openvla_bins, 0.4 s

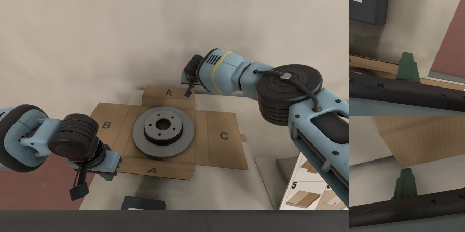R 93 -162 722, 6 8 99, -99 -9 7, 0. L -204 189 432, -1 71 70, -99 -8 7, 0. Base. Head 0 50. Camera 539, 0 -64 -77

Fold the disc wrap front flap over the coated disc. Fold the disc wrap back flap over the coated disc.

122 128 129 128 128 128 0 141 129 127 127 128 128 0 128 128 128 128 128
